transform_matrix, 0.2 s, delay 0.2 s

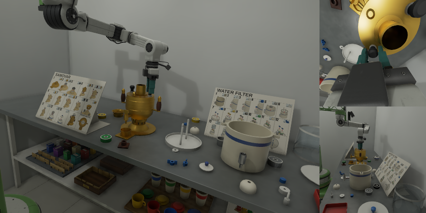R 616 -311 242, 0 0 -100, 68 74 0, 32. Base. Camera -313 -831 469, 86 42 -28, 46 -88 9
matrix: -0.736 0.677 0.002 0.616 0.677 0.736 0.002 -0.311 0.000 0.002 -1.000 0.242; gripper: 0.032
base: 0.000 0.000 0.000

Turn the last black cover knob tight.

matrix: -0.990 -0.142 -0.001 0.616 -0.142 0.990 0.001 -0.311 0.001 0.001 -1.000 0.242
